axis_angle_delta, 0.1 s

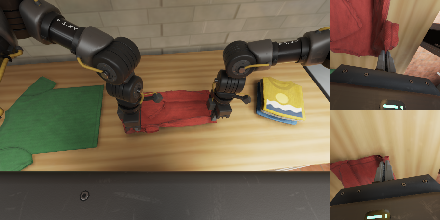R 419 -207 54, -10 -1 -99, -99 -10 10, 3. L 348 101 116, -11 -1 -99, -99 -10 11, 3. Base. Head 0 60. Camera 117 0 645, 50 0 -87, 0 -100 0

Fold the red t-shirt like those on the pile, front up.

right position: 0.9 0.0 0.3; rotation: 0.00 1.00 0.00 2.0; gripper: 0.4
left position: 2.9 0.2 1.0; rotation: 0.00 1.00 0.00 1.5; gripper: 0.4
base: 0.0 0.0 0.0
head: -0.2 -0.1
